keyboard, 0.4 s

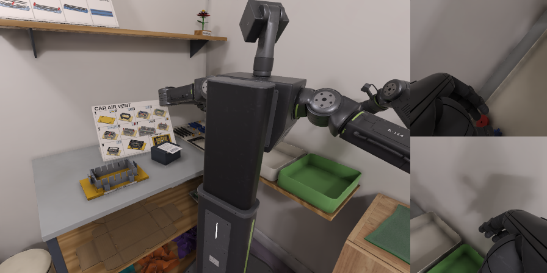R 578 253 796, -47 85 23, 46 2 89, 81, tips 13 -10 103, 18 89 104, 3 90 105, -11 90 102, -24 88 86. L 66 480 1365, 3 100 8, -86 7 -50, 15, tips 13 -26 104, 20 -52 106, 5 -53 105, -9 -34 56, -18 -32 50. Base. Camera 578, 1 40 92, 100 -4 0

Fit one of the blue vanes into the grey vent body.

L> a10 f33 w39 k1 q6 l2 x15 thumb 1 -13 -5 index -1 7 -3 middle 0 6 -3 ring 0 0 -2 little -1 0 -2
